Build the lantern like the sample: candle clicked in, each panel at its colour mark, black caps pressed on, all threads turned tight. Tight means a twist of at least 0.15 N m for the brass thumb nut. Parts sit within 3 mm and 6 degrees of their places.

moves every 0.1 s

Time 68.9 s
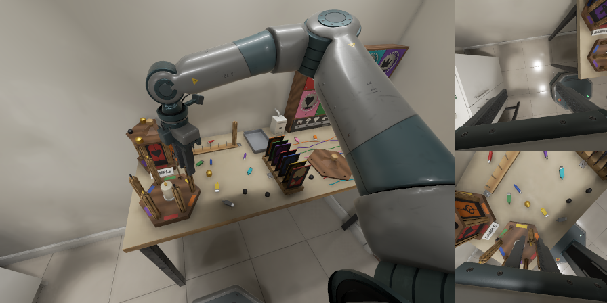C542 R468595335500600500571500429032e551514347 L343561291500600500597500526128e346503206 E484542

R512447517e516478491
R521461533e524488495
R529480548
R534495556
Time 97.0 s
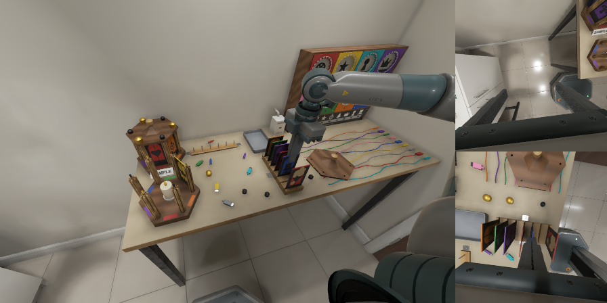C542 R558605352500600499525499403001e634537317 L342561291500600500597500526128e345503206 E484542

hold
R500485501
R500469501e498486498
R500450501e497479497
R500437500e495474497
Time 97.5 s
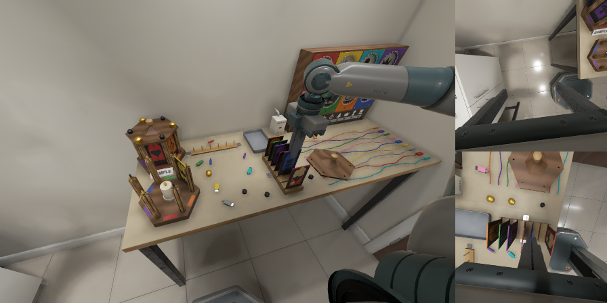C542 R558598353500600499525499403001e634533316 L342561291500600500597500526128e345503206 E484542

R500430499e494472497
R501427499
R500427499
R497429498500502500500
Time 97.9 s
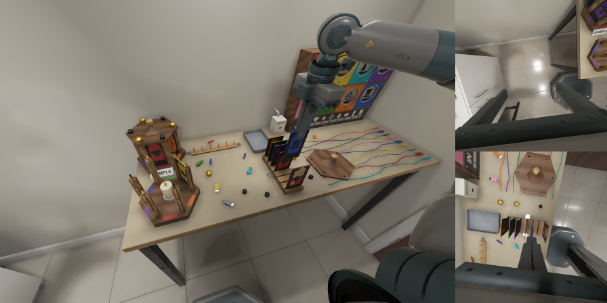C542 R558576353500600500525500403001e632525315 L342561291500600500597500526128e345503206 E484542

R485438496500507500500e479466506
R472450493500514500500e472464510
R460467492500519499500e466465514
R453482491500523499500e463469516
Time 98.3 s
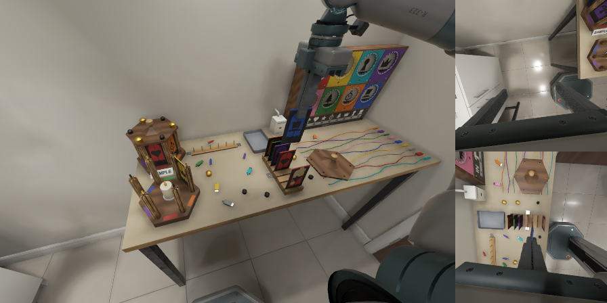C542 R550559352500600500513500401001e625514318 L342561291500600500597500526128e345503206 E484542

R449492491500524500500e462472517
R448496490500525500500e461474516
R448498490500525501500e460475515
R448498490500525501500
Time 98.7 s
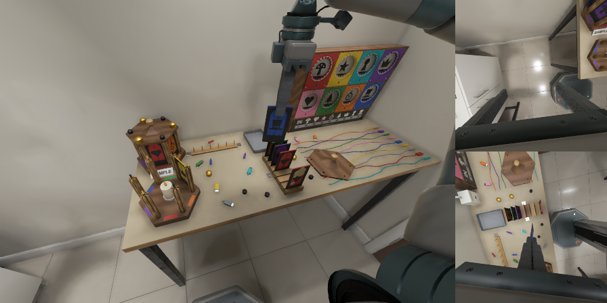C542 R534557349501600500486500401001e613505323 L342561291500600500597500526128e345503206 E484542

R448498490500525501500
R448498490500525501500
R448498491500526501500
R449498491500526500500e453476507
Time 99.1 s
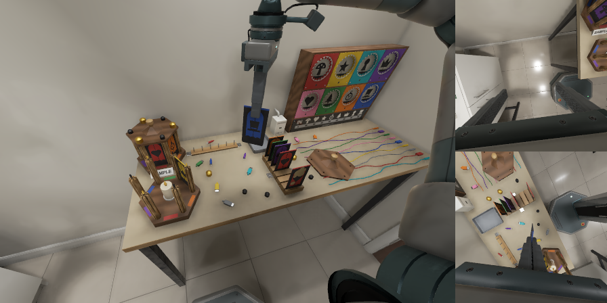C542 R517556347501600500459500409001e599498327 L342561291500600500597500526128e345503206 E484542

R449498490500525500500e452476504
R449498490501525501500
R449498490501525501500
R448498491501525501500
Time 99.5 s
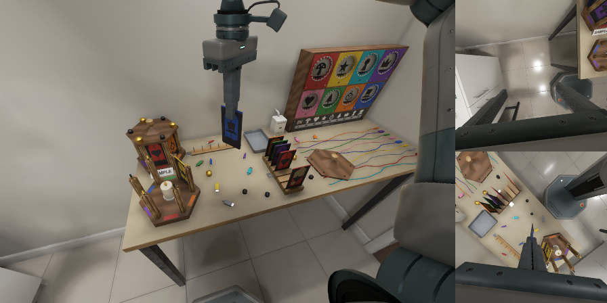C542 R500556344501600500436500423001e584490328 L343561291500600500597500526128e346503206 E484542

R448498491500525501500
R449498491500525501500
R449498491500525501500e447484495
R449498491501525500500
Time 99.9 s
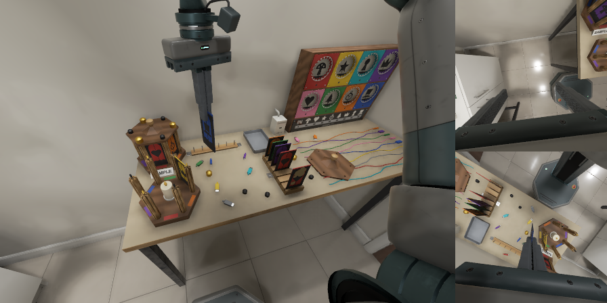C542 R484555342500600500417500444001e568485328 L343561291500600500597500526128e346503206 E484542

R448498490501525500500
R449498490501525500500
R448498490500525501500
R449498491500525501500
